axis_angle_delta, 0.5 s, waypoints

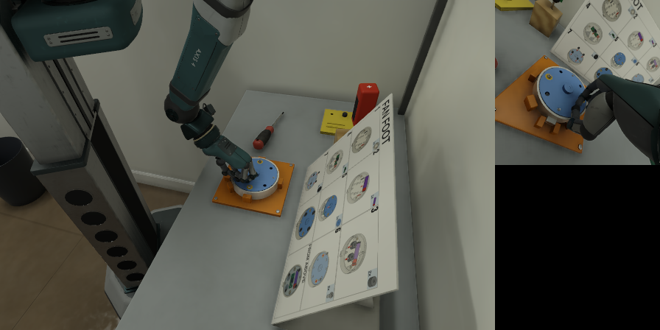R 303 -179 40, 1 -1 -100, 78 -63 1, 4, tips 17 33 106, 18 59 108, 7 45 63. Base. Camera 248 -704 632, 11 69 -71, 98 -21 -5

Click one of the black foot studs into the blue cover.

position: 0.0 -0.1 0.6; gripper: 0.2; thumb: 0.0 0.3 0.0; index: 0.0 -0.4 0.0; middle: 0.0 -0.1 1.2
base: 0.0 0.0 0.0
